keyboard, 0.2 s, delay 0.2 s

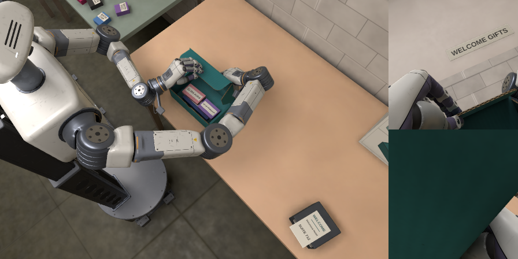R 59 1077 628, -20 98 1, -66 -14 74, 55, tips 15 12 124, 21 82 125, 4 82 125, -13 83 122, -27 85 110. L -44 891 592, 85 42 31, -34 90 -29, 0, tips 14 -39 124, 18 -51 125, 5 -53 125, -13 -53 121, -28 -51 109. Camera 1933, -7 92 38, 100 7 0

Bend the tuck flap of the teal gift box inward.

L> d1 r6 w1 k4 j4
